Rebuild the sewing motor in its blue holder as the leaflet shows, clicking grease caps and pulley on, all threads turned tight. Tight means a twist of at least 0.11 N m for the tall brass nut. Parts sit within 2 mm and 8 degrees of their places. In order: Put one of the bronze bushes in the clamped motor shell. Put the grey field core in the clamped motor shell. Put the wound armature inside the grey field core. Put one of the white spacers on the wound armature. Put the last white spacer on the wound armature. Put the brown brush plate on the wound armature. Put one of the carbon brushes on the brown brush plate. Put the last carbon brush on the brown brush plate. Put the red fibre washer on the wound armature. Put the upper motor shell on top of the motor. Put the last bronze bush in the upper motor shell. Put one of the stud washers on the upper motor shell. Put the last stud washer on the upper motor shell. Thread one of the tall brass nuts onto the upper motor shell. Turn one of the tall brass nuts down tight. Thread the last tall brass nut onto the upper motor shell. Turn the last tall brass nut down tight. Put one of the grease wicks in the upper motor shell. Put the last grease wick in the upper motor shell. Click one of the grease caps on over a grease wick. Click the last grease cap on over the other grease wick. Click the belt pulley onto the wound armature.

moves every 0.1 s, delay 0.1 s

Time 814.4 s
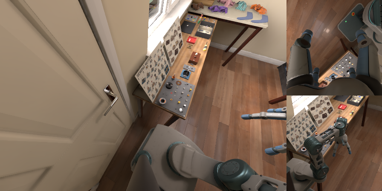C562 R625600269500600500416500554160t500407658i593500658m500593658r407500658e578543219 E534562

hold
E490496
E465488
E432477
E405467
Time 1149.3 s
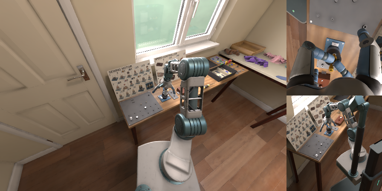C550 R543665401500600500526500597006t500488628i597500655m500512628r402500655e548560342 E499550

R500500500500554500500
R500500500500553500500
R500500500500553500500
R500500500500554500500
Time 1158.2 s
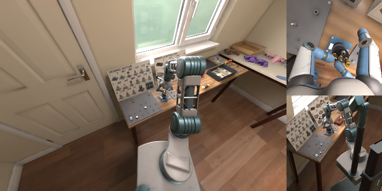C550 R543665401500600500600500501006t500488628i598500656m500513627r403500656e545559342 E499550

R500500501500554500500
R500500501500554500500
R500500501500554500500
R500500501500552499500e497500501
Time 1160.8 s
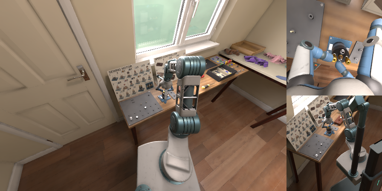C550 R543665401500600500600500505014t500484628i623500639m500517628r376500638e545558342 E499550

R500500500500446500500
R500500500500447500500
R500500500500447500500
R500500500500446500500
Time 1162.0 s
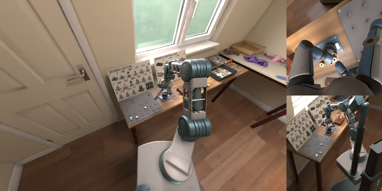C550 R543665402500600500422500563014t500484628i623500639m500517628r376500638e551561341 E499550

R500500500500446500500
R500500500500446500500
R500500500500446500500
R500500500501446500500
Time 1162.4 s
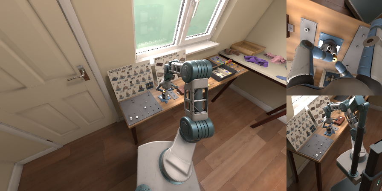C550 R543665401500600500402500478014t500484628i623500639m500517628r376500638e553563341 E499550

R500500500501446500500
R500500500500446500500
R500500500500446500500
R500500500500448500500
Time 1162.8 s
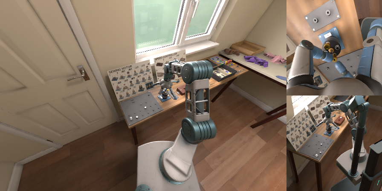C550 R543665402500600500440500420014t500484628i623500639m500517628r376500638e553563341 E499550

R500499500501457500500
R500500500501469500500e503503497
R500500499500483500500
hold
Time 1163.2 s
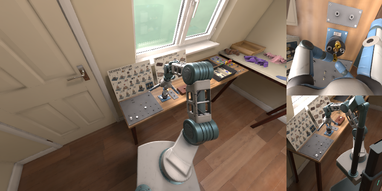C550 R543665401500600500494500400014t500484628i623500639m500517628r376500638e554564340 E499550

hold
hold
R500501500t500505500m500495500
R500502500500501500500
Rt500505500m500495500
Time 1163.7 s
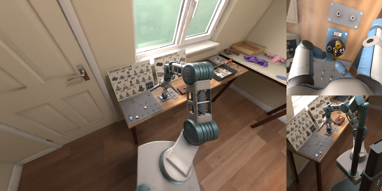C550 R543665401500600500494500400012t500485628i623500639m500516628r376500638e555564340 E499550

R500500500500501500500t500500499m500499499
R500501500500502500500t500502497i499500501m500497496r501500502
R500501500500504500500i498500502r502500502
R500502500500509500500i497500502m500496497r504500504
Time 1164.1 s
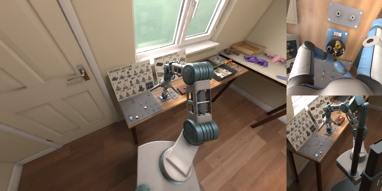C550 R543665401500600500492500400007t500487627i623500639m500513627r376500638e554564340 E499550

R500502500500516500500t500503499i497500502r506500505
R500502500500526500500i496500503r506500505
R500502500500535500500i495500504m500495497
R500503500500544500500t500503498m500494496r505500503
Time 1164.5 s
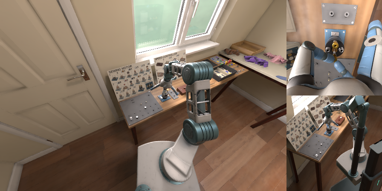C550 R543665402500600500469500405006t500488627i620500642m500513627r382500643e554564340 E499550

R500503500499550500500t500504497i495500504r504500503
R500503500499552500500i495500504m500493495r505500503
R500503499499553500500i495500504r504500503
R500502500500553500500t500505497i495500503m500492494r504500503
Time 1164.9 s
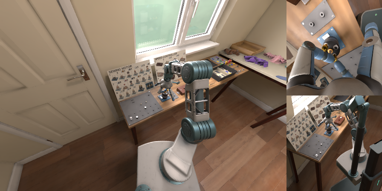C550 R543665402500600500415500447006t500488627i614500646m500513627r387500647e553563341 E499550

R500503500500553500500
R499503500499554500500t500505496i497500502m500491493r503500502e499500502
R499503500499554500500i497500502r503500502
R499502500499553500500
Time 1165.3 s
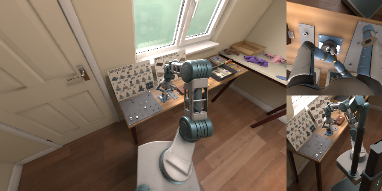C550 R543665402500600501403500523006t500488627i609500650m500513627r391500650e552562341 E499550

R499502500500553500500t500506495i497500502m500490491r504500502
R499502500500553500500i496500502
R499502500499553500500t500507495m500489491r504500502
R499502500499553500500t500507494i497500502m500489490r503500502
